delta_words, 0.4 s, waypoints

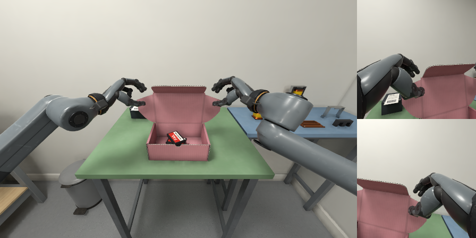R 140 167 462, -56 57 60, 14 -65 75, 40, tips 17 18 124, 26 75 125, 6 75 124, -13 40 66. L -137 170 471, 69 48 54, 9 68 -73, 40, tips 17 -18 123, 26 -75 125, 6 -76 124, -13 -40 66. Base. Head 0 30. Camera 411, 0 50 87, 100 0 0

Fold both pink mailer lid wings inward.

R right 28 up 5 away 36 tipnear 24 ccw 3 tipleft 9 close 1t499500500i500500500r500501499 L left 32 down 5 away 30 tipnear 24 cw 4 tipright 5 close 1t500500500i500499500m500500500r500500500 B500500500
